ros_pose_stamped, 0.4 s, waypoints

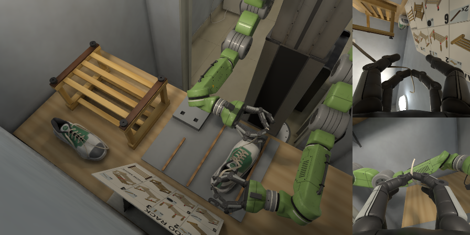R 434 63 289, -1 100 5, 95 3 -31, 0, tips 18 -3 143, 18 8 143, -18 31 147, -18 -38 147. L 672 19 236, 33 -94 -10, 92 35 -17, 53, tips 18 38 147, 18 -31 147, -18 -6 143, -18 6 143. Base. Camera 878 60 1024, -38 -31 -87, -57 82 -4
right_pose: {position: {x: 0.4339, y: 0.0625, z: 0.2885}, orientation: {x: -0.554, y: -0.407, z: -0.423, w: 0.590}}
right_gripper: {position: 0.0000}
right_thumb: {thumb_x: 0.0178, thumb_y: -0.0030, thumb_z: 0.1433}
right_index: {index_x: 0.0184, index_y: 0.0080, index_z: 0.1435}
right_middle: {middle_x: -0.0184, middle_y: 0.0311, middle_z: 0.1469}
right_ring: {ring_x: -0.0184, ring_y: -0.0376, ring_z: 0.1466}
left_pose: {position: {x: 0.6717, y: 0.0188, z: 0.2359}, orientation: {x: 0.374, y: 0.639, z: -0.432, w: 0.514}}
left_gripper: {position: 0.0532}
left_thumb: {thumb_x: 0.0183, thumb_y: 0.0380, thumb_z: 0.1465}
left_index: {index_x: 0.0184, index_y: -0.0312, index_z: 0.1465}
left_middle: {middle_x: -0.0184, middle_y: -0.0056, middle_z: 0.1427}
left_ring: {ring_x: -0.0184, ring_y: 0.0058, ring_z: 0.1426}
base: {forward: 0.0000, left: 0.0000, turn_left: 0.000}

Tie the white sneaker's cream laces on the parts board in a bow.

right_pose: {position: {x: 0.4262, y: 0.0512, z: 0.2650}, orientation: {x: -0.438, y: -0.523, z: -0.553, w: 0.479}}
right_thumb: {thumb_x: 0.0181, thumb_y: 0.0045, thumb_z: 0.1395}
right_index: {index_x: 0.0184, index_y: -0.0040, index_z: 0.1373}
right_middle: {middle_x: -0.0184, middle_y: 0.0320, middle_z: 0.1473}
right_ring: {ring_x: -0.0184, ring_y: -0.0377, ring_z: 0.1474}
left_pose: {position: {x: 0.6438, y: 0.0194, z: 0.2365}, orientation: {x: 0.283, y: 0.643, z: -0.572, w: 0.423}}
left_gripper: {position: 0.0529}
left_thumb: {thumb_x: 0.0183, thumb_y: 0.0381, thumb_z: 0.1465}
left_middle: {middle_x: -0.0184, middle_y: 0.0044, middle_z: 0.1379}
left_ring: {ring_x: -0.0184, ring_y: -0.0041, ring_z: 0.1381}
